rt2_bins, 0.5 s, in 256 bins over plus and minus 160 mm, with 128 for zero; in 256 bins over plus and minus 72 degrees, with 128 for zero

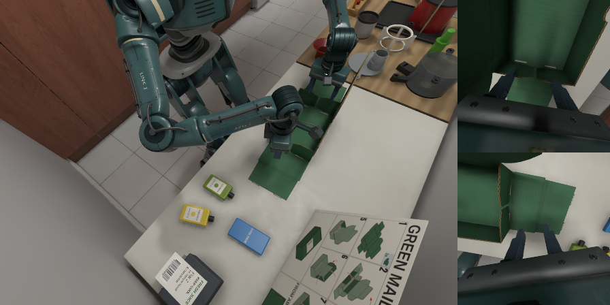R 474 -192 109, 1 1 -100, 45 -89 0, 34. L 475 108 85, 2 0 -100, -100 -3 -2, 70. Base. Camera 599 -526 710, -35 35 -87, 79 61 -8

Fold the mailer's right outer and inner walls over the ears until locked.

0 147 49 94 129 129 99 255 128 128 128 128 128 128 89 128 128 128
